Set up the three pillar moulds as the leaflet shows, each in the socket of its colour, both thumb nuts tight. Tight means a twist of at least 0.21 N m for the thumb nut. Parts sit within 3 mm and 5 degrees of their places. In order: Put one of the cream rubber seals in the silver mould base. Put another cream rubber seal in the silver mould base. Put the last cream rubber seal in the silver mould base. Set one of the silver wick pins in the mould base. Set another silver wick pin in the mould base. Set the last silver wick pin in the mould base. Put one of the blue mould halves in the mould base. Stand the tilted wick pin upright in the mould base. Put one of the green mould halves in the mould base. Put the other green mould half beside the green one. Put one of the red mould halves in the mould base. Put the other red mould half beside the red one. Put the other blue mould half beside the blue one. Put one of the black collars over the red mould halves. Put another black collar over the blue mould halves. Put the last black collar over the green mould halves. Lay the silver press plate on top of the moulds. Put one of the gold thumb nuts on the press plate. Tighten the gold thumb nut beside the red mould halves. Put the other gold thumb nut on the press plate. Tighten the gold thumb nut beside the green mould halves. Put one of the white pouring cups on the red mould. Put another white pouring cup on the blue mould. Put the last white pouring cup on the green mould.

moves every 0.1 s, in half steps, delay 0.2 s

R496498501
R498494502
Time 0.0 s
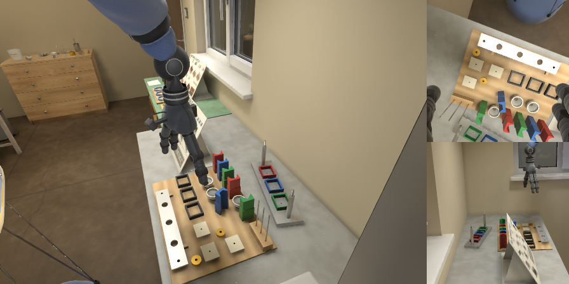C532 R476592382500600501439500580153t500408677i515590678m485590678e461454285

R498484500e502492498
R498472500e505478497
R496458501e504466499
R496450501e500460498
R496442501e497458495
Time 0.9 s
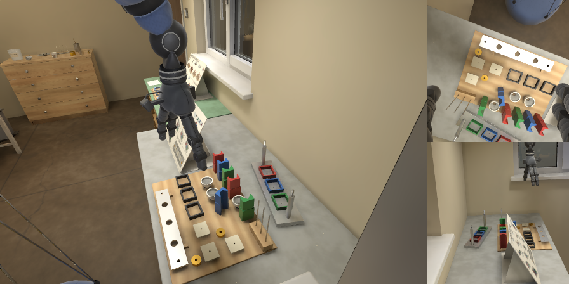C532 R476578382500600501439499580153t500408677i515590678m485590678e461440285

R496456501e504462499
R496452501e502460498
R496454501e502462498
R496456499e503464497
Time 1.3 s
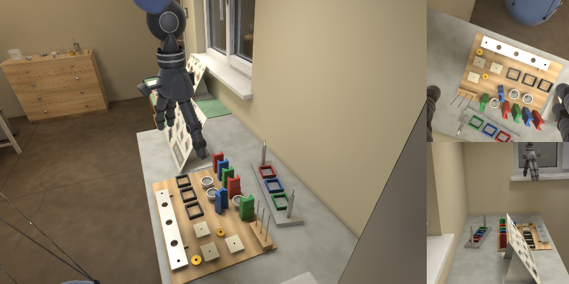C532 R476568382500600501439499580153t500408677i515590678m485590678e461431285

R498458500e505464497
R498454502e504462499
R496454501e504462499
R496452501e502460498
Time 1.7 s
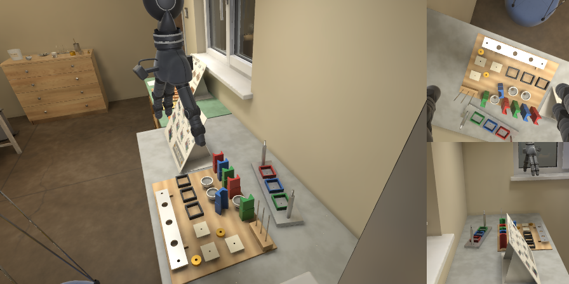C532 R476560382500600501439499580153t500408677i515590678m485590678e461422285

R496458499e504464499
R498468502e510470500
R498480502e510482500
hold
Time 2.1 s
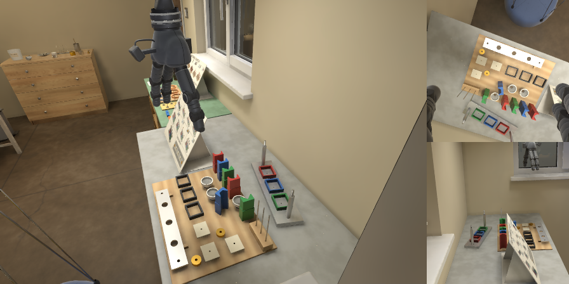C532 R476551382500600501439500580153t500408677i515590678m485590678e461414285

hold
hold
hold
hold
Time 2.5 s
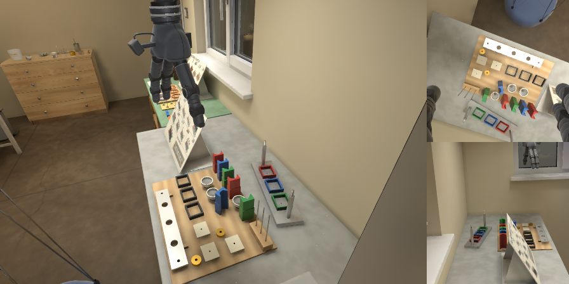C532 R477550382500600501439499580153t500408677i515590678m485590678e461413285

B501502499
B506508495
B512517488
B519527481
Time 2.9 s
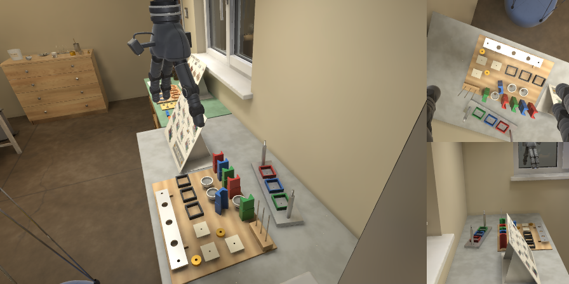C532 R477550382500600501440499580153t500408677i515590678m485590678e461412286

B526536476
B532544472
B536550467
B538553464
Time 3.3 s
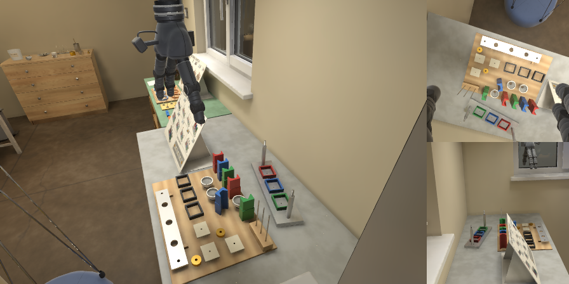C532 R478550389500600501445499584153t500408677i515590678m485590678e457412295

B540554463
B541555464
B539553465
R496498500 B536550467
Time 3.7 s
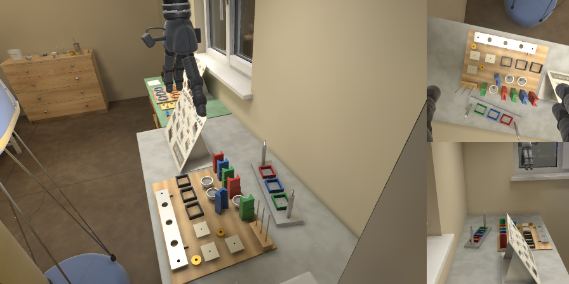C532 R482550399500600501455499590153t500408677i515590678m485590678e450413305

B531544471
B526536476
B520527482
B513518489
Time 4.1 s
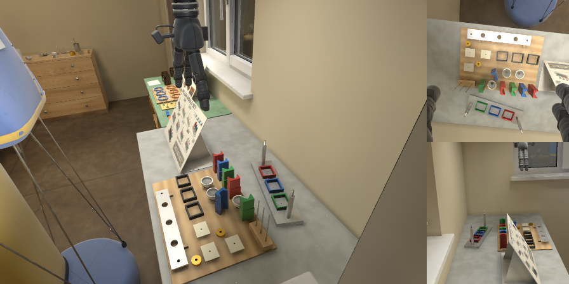C532 R485550406500600500463500593153t500408677i515590678m485590678e445413315

B505508495
hold
hold
hold
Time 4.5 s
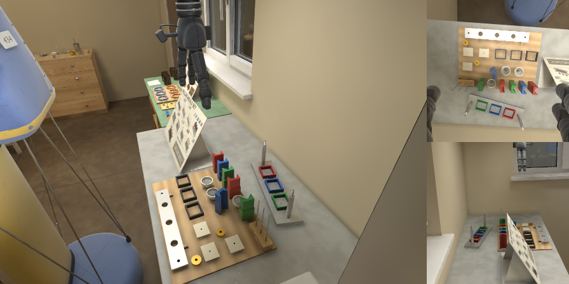C532 R485550407500600501464499593153t500408677i515590678m485590678e444413318

hold
hold
hold
hold
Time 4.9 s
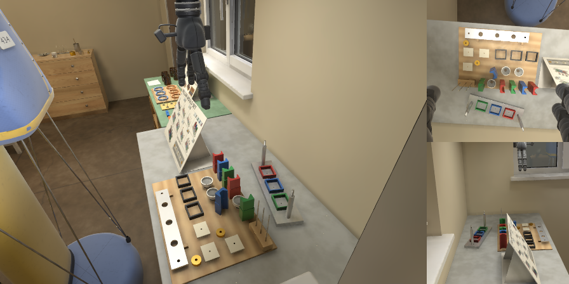C532 R485550408500600500464500593153t500408677i515590678m485590678e444412319

hold
hold
R496498494500502500500
R493498484500504500500
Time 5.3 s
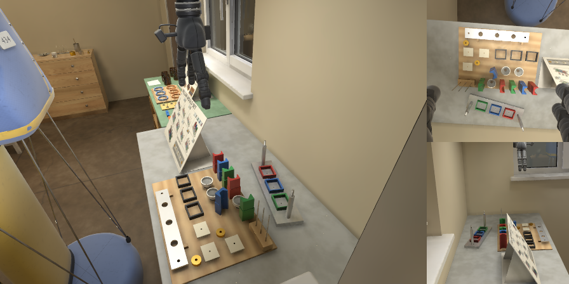C532 R485550407500600501464499593153t500408677i515590678m485590678e444412318

R490498469500508500500
R485498455502512500500e475510451
R479500445502514500500e468512440
R474504437504514500500e464520432
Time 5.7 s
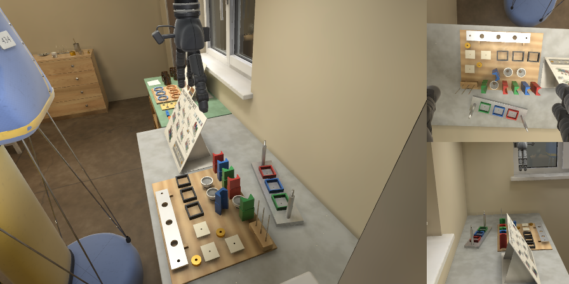C532 R484550401500600501469499595153t500408677i515590678m485590678e441414312

R470508436504516502500e461526426
R464510436504518502500e459530424
R458514440504518504500e459536422
R455518447504518504500e459540424
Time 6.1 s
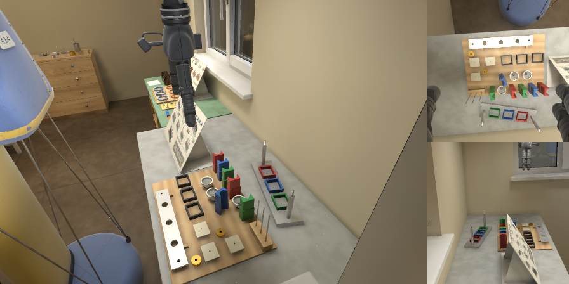C532 R479552387500600505480495598153t500408677i515590678m485590678e432418297

R453522453506516504500e458544428
R452522461506514504500
R452522469506514506500
R455520479506512506500e471546448
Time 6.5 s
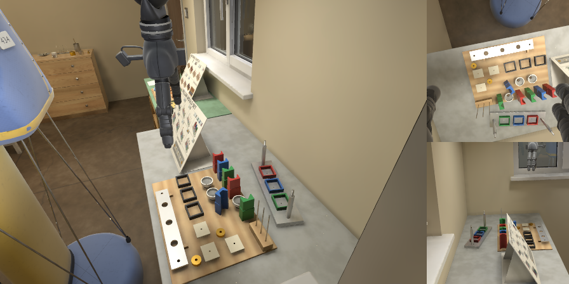C532 R470557377498599510492490599153t500408677i515590678m485590678e423427281

R461520484504510506500
R467514492504506504500
R474512496502504504500
R484506497502504502500
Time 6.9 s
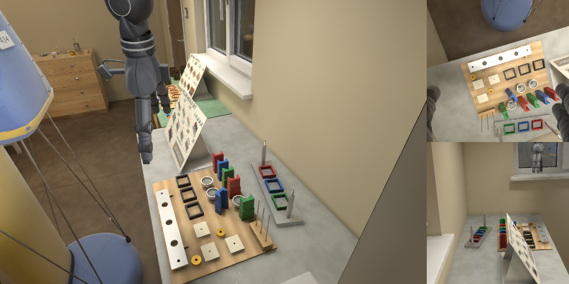C532 R462562373495599515500485599153t500408677i515590678m485590678e418435272

hold
hold
R496496502
hold
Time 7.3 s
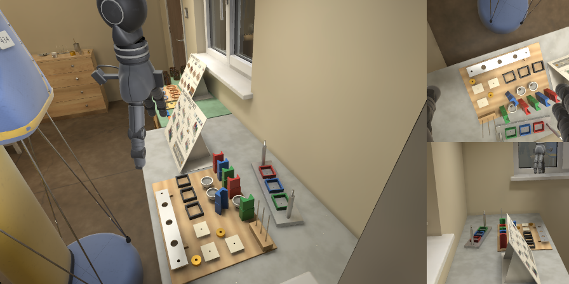C532 R460563372495599516502484599153t500408677i515590678m485590678e417437270

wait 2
R496496502
R494496504
hold
R496496502
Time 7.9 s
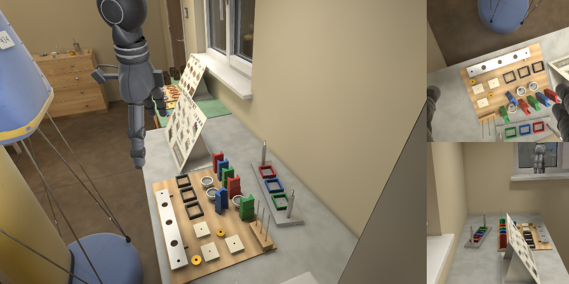C532 R460563373495599516502484599153t500408677i515590678m485590678e416437270

hold
hold
hold
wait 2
R498498500
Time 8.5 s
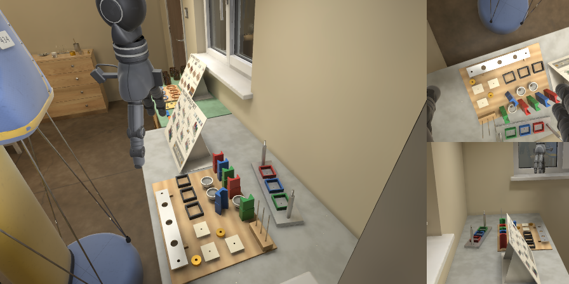C532 R460563373495599516502484599153t500408677i515590678m485590678e416437270

R500498498500502500500
R500498496500504500500
R500496496500504500500e491508491
R502498494500504498500e489508489
R503498492500506498500e487510487
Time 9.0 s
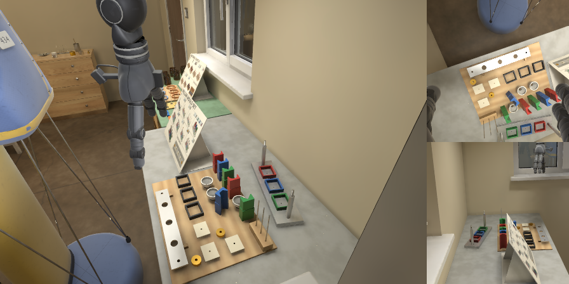C532 R460563372495599516504484599153t500408677i515590678m485590678e416437269

R503498492500508500500e489514485
R503498490500508500500e489516485
R503500490502508500500e485516483
R503500488502508500500
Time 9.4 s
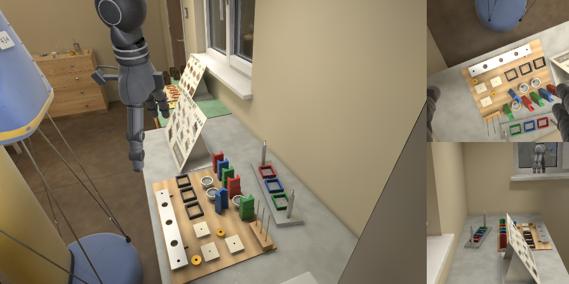C532 R462563369496598517509483598153t500408677i515590678m485590678e414438267

R505500486500508498500
R505500486500510498500
R505502486502510500500
R505502486502512500500e483522481
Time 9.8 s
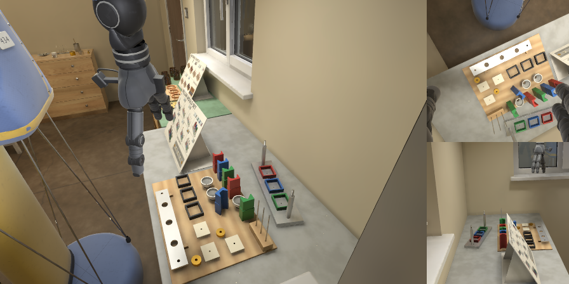C532 R463563366498598518515482597153t500408677i515590678m485590678e411441264

R505504484502512500500e483518483
R507504484502512500500
R507504484502512500500
R507506482502514500500
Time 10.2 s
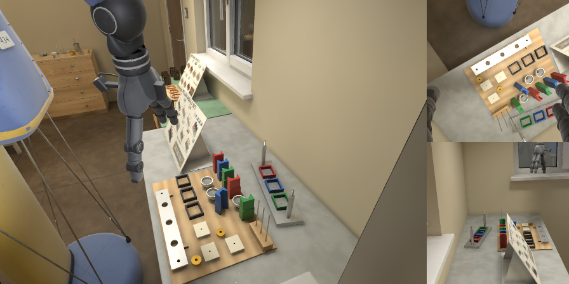C532 R465565363499598520523480595153t500408677i515590678m485590678e407445261

R505506482502514500500
R505508484502514502500
R505508484502514502500
R507510484502514502500e485532481
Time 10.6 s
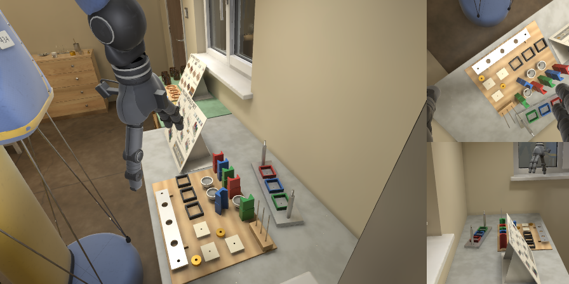C532 R467567358500597523534478592153t500408677i515590678m485590678e404450257

R507512484502514500500e483538479
R505512486502514502500e485540479
R505512488502514502500e487534483
R505516488502516502500e487534483
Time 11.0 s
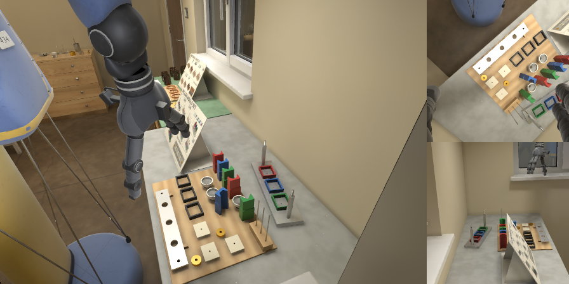C532 R469569355501597525542477588153t500408677i515590678m485590678e401457253

R505518488502516502500e487536483
R505518490504514502500e487538485
R505518492504514504500e491538487
R506520494504514504500e493538488
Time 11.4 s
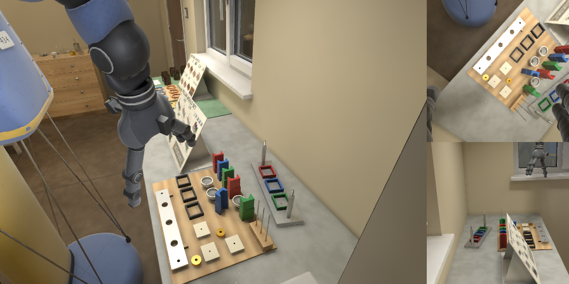C532 R471574352502596528553475581153t500408677i515590678m485590678e399465250

R506522496504514504500e495540490
R506522498502514504500e497538490
R504522500502514504500e500540492
R504524502502514504500e500540492
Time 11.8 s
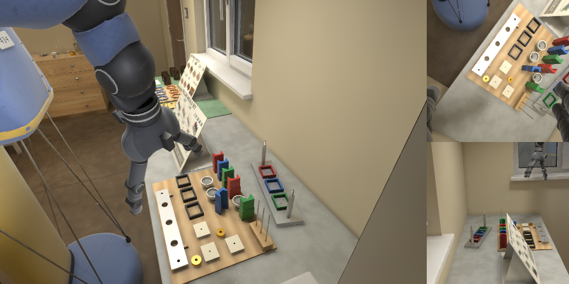C532 R473578351502595530561475575153t500408677i515590678m485590678e398473248

R506524504504512504500e500536494
R506526506504512506500e504538496
R506526508502512506500e510536499
R507526510502512506500e510536499
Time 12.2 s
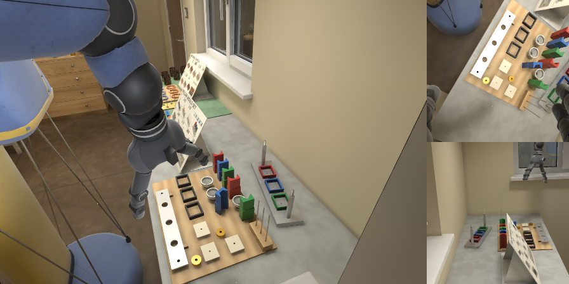C532 R474584351501594533568475569153t500408677i515590678m485590678e399482246

R507524510502510504500e510536503
R507524512502510504500e510538501
R505526516502510506500
R505526518500510506500
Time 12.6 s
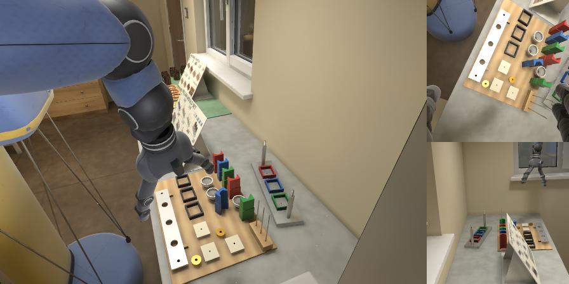C532 R476590353500594535575477562153t500408677i515590678m485590678e401491247

R507526518500508506500
R509524519500508504500
R509522521500508504500
R507522524500508504500
